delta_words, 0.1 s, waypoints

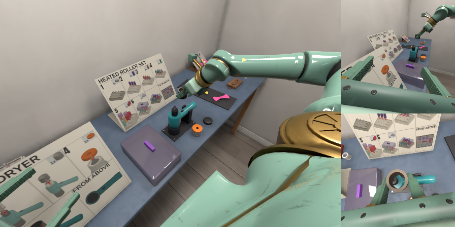R 51 373 493, -49 78 39, 62 0 78, 41. L -263 334 108, 33 13 93, 91 23 -36, 110. Base. Camera 625, 0 71 70, 100 0 0

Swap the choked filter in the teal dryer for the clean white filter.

R right 2 up 1 away 2 tipaway 0 close 40 L right 0
